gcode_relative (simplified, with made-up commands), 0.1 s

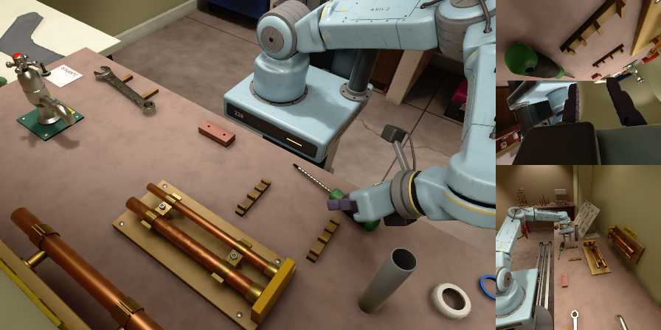R 402 349 75, -2 -70 -72, 88 -35 31, 39. Camera 783 394 530, -55 -37 -75, -59 81 3

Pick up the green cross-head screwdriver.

G91 G1 X-7.4 Y4.2 Z-0.3 A-1.9 B3.4 C0.6 S42.6
